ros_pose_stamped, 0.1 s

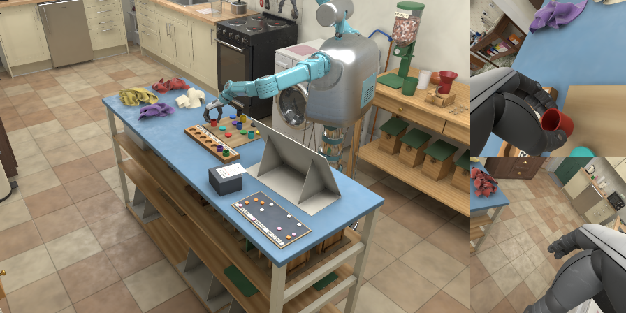R 489 -231 487, 0 0 -100, 100 0 0, 96, tips 15 -12 123, 21 106 124, 4 106 125. L 480 501 63, 0 0 -100, -86 -50 0, 27, tips 15 -26 124, 24 -68 125, 7 -69 125. Base. Camera -790 1971 1090, 51 -67 -55, -79 -61 0
right_pose: {position: {x: 0.4892, y: -0.2310, z: 0.4872}, orientation: {x: -0.707, y: -0.707, z: 0.000, w: 0.001}}
right_gripper: {position: 0.0960}
right_thumb: {thumb_x: 0.0150, thumb_y: -0.0120, thumb_z: 0.1231}
right_index: {index_x: 0.0212, index_y: 0.1056, index_z: 0.1243}
right_middle: {middle_x: 0.0040, middle_y: 0.1063, middle_z: 0.1253}
left_pose: {position: {x: 0.4801, y: 0.5010, z: 0.0626}, orientation: {x: -0.867, y: 0.499, z: 0.001, w: 0.001}}
left_gripper: {position: 0.0272}
left_thumb: {thumb_x: 0.0153, thumb_y: -0.0261, thumb_z: 0.1238}
left_index: {index_x: 0.0236, index_y: -0.0679, index_z: 0.1249}
left_middle: {middle_x: 0.0066, middle_y: -0.0685, middle_z: 0.1248}
base: {forward: 0.0000, left: 0.0000, turn_left: 0.000}

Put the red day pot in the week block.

right_pose: {position: {x: 0.4888, y: -0.2306, z: 0.4874}, orientation: {x: -0.707, y: -0.707, z: 0.000, w: 0.001}}
left_pose: {position: {x: 0.4494, y: 0.5379, z: 0.0731}, orientation: {x: -0.867, y: 0.499, z: 0.001, w: 0.000}}
left_gripper: {position: 0.0117}
left_thumb: {thumb_x: 0.0163, thumb_y: -0.0411, thumb_z: 0.1203}
left_index: {index_x: 0.0226, index_y: -0.0605, index_z: 0.1234}
left_middle: {middle_x: 0.0056, middle_y: -0.0612, middle_z: 0.1228}
